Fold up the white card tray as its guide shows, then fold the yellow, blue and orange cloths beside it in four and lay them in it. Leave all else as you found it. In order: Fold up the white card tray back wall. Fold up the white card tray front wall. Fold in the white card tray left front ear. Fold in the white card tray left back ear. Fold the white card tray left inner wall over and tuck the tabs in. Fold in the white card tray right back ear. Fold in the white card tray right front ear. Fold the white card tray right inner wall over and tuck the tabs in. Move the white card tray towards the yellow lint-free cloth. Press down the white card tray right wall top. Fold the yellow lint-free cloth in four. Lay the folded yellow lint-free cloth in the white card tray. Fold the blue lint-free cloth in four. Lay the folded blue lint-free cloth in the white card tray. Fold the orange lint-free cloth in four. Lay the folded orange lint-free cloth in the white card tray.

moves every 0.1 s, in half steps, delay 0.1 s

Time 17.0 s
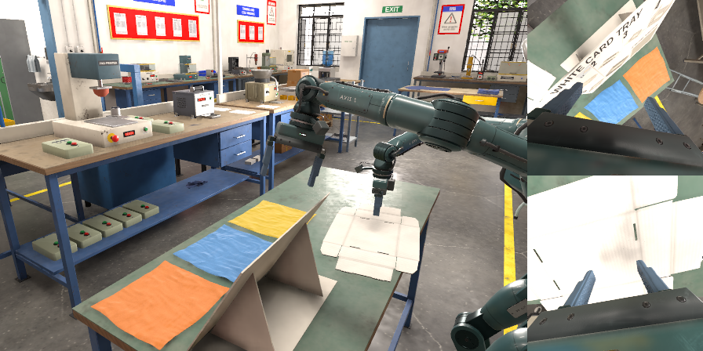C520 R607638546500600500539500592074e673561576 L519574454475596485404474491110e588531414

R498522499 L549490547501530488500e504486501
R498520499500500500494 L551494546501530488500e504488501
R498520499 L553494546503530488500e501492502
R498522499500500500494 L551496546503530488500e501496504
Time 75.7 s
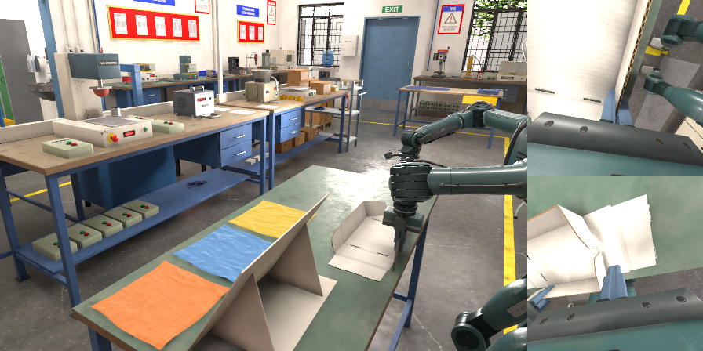C520 R636631567490598485561518577000e710556593 L611649499499600500584501446002e585567435

R529510565478510510500 L500500500503500497500
R527516558478510510500 L498498499505500495500
R524526546481508509500 L498498499508500494500
R519532537483508510500 L500498500510500494500
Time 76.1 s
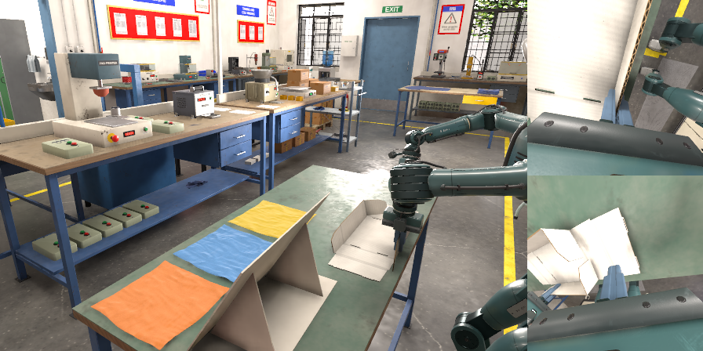C520 R643634580481593470564535568000e724559594 L611649499501600503584500446002e585567433

R513540527483506508500 L500500500510500494500
R512544522484506506500 L500500500510500493500
R512546518484506506500 L500502500510500493500
R512542518486506506500
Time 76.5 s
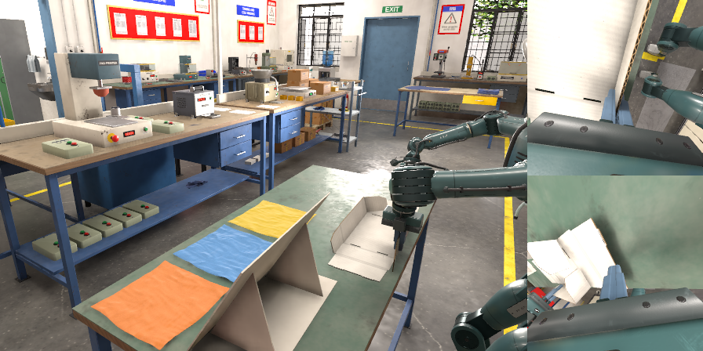C520 R646642586474588460565547560000e728564593 L611647499504600507584500446002e584567430

R507528510 L500506500508500494500
R501510504498502501500
L500508500505500495500
hold
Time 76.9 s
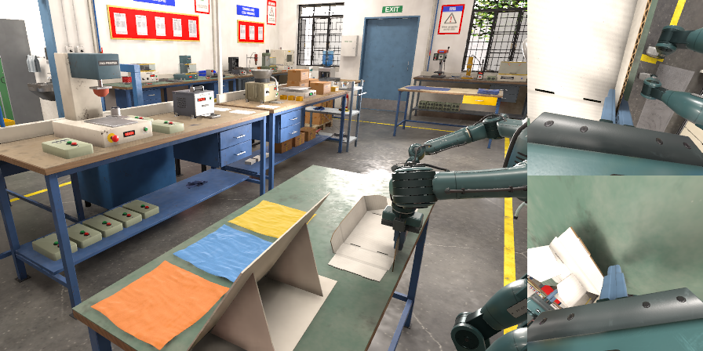C520 R648647588471585456565551556000e728568593 L611647499505600509584501446002e584567428

R499502498
R488520492
R479534488
R479524486
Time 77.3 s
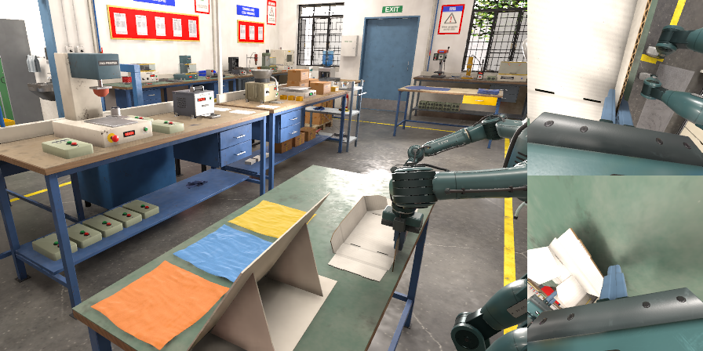C520 R646650587471585456565551556000e727568593 L611647499505600508584501446002e584568428

R487502488
R493484488 L501508498503500497500
R494472490500498500500 L500508500501500498500
R493464490502496501500 L500508500498500499500
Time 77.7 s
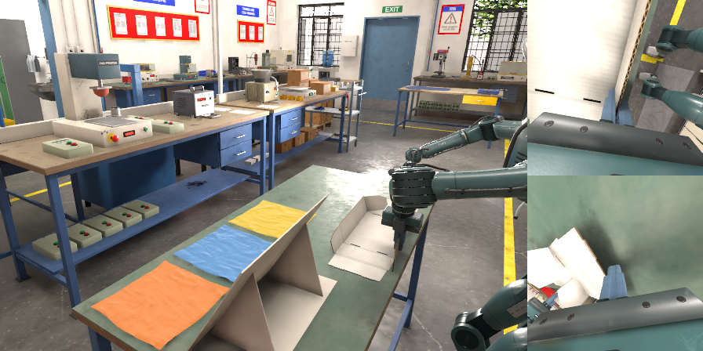C520 R644650584471585456565551556000e725569593 L611647499505600508584500445002e584568428

R491462487506494502500e501476502 L502508501498500501500
R487458480506492502500 L501506502495500503500
R483454472506492502500 L501506502495500505500
R479454463508490502500 L501504502493500504500
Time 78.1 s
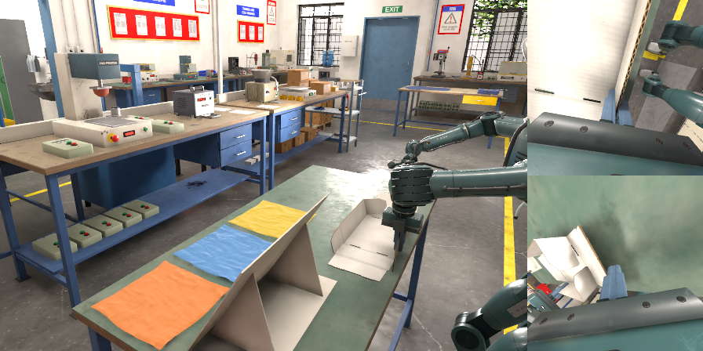C520 R641641581472586458562550561000e725565593 L611649499502600504584501446002e584568431

R477454458508488502500 L502504501491500502500
R473460455505486504500 L502504501494500500500
R473468457505488504514
R476476460508490502500
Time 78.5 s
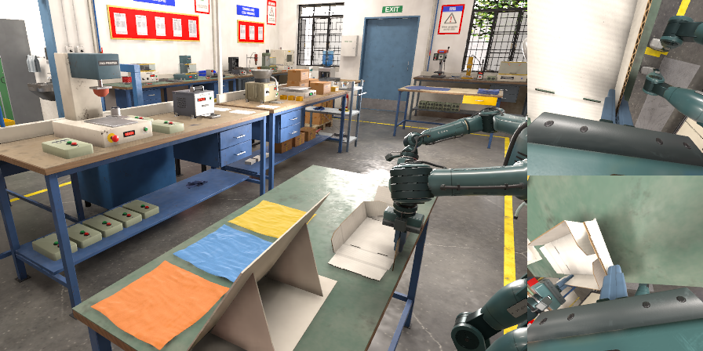C520 R636632573474588460555548568000e723562594 L611649499500600501584501445002e585567434

R477480462506490502527
R479486465506492502500
R479490465506492500522
R478496467e467490499
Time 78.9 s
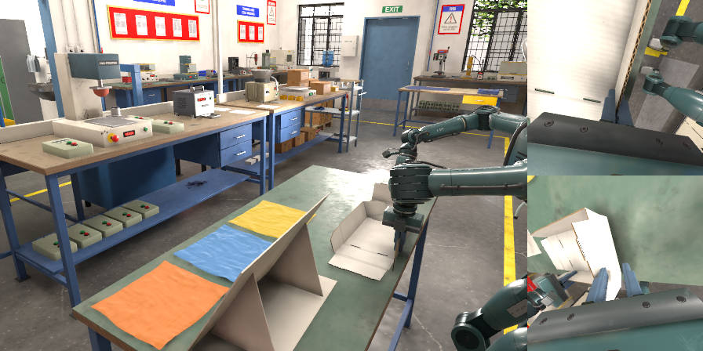C520 R631628565475590463550544574031e718560594 L611649499500600501584500445002e585568434

R480502469502498499517e470490496
R481506472502500499500
R483510472502500501516
R483516472500500500500
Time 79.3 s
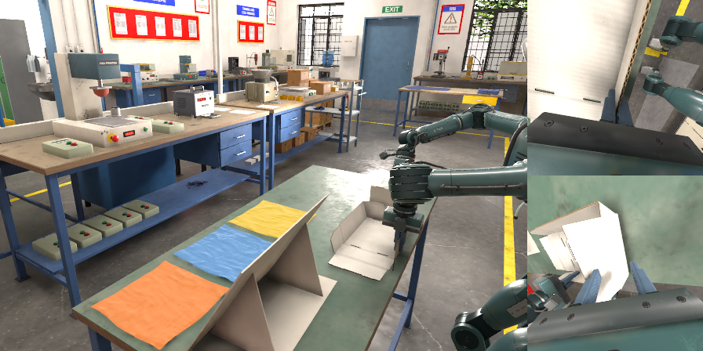C520 R626628558477591465549542576057e711558593 L611649499500600501584500445002e585568434

R485520473498500499513
R487522480
R490524485500500500505
R492524485
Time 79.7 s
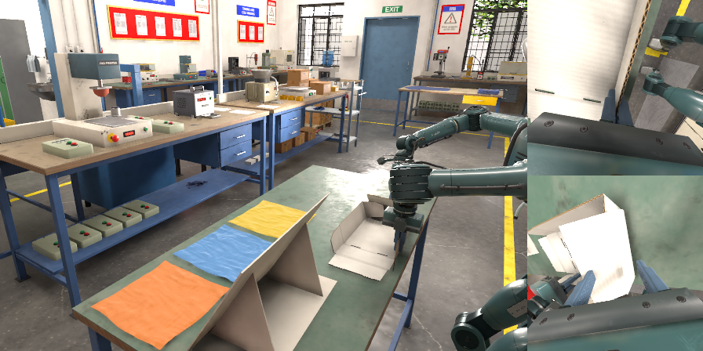C520 R624632554477591465550542576077e706560592 L611649499500600501584500446002e585568434

R490522485
R493514490
hold
hold
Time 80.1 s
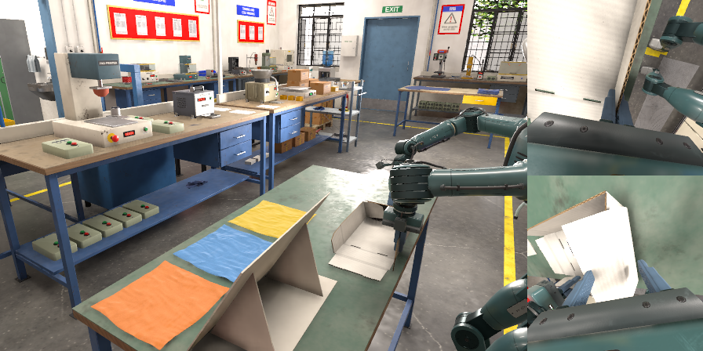C520 R622635551477591465550542576078e703561591 L611649499500600501584500446002e585568434

R497512495500500500494
R494522490500500500489
R494528492
R497530497501500498496
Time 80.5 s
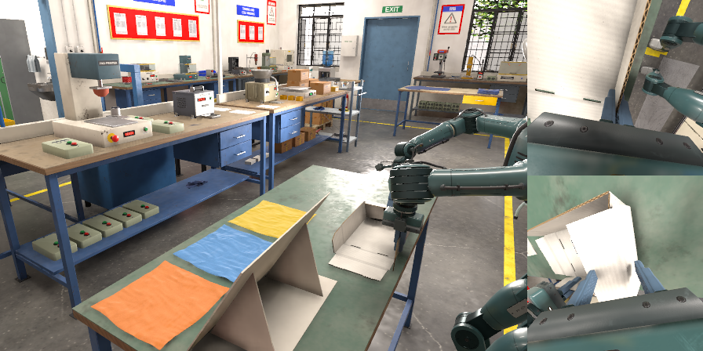C520 R621637550477590464549543576067e702562591 L611649499500600501584501446002e585568434

R498528499502500499500
R501528502505500497495
R503526505507500496500
R504526507508500494493
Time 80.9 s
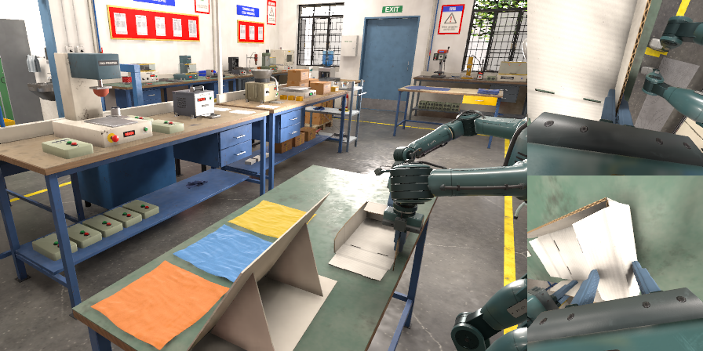C520 R621642549477591466549541577059e700564590 L611649499500600501584501446002e585568434

R504524507511500491500
R505520505515500490492
R504516507518500488500e470486489
R504516507518500488490e472484490
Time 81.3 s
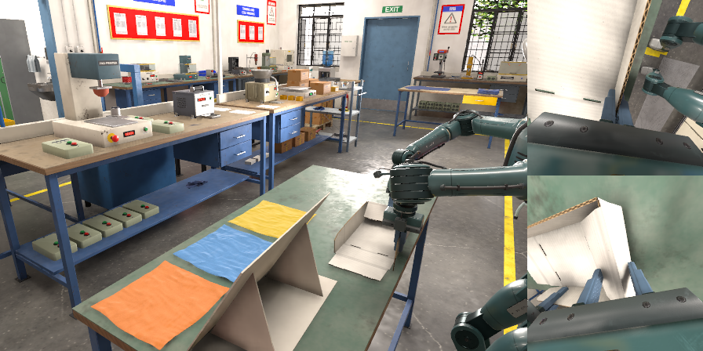C520 R621645550483595474552531580045e696564589 L611649499500600501584501446002e585568434

R504514507518500488492e466488486
R503512505518500488490e468488487
R504512507518500488490
R506512508518500488490
